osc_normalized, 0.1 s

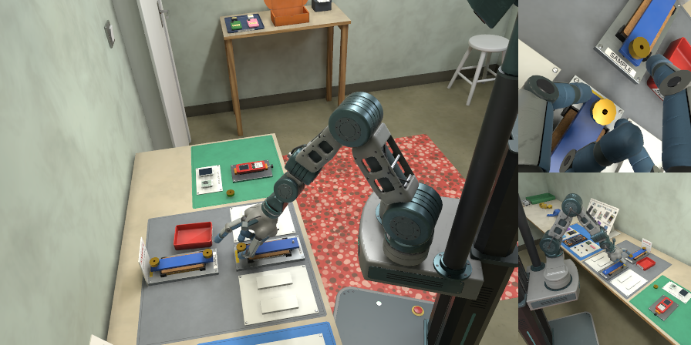R 507 154 57, 54 19 -82, 33 -95 0, 44, tips 0 -33 158, 75 0 163, 0 30 158, 23 0 98. Base. Camera 147 935 1004, 27 -74 -62, -96 -28 -8

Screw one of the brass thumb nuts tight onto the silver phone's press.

[0.000, 0.000, 0.000, 0.000, 0.000, 0.000, 0.44, 0.000, 0.000, 0.000, -0.028, 0.000, 0.000, 0.000, 0.000, 0.000, 0.000, 0.000, 0.000, 0.000, 0.000, 0.000]
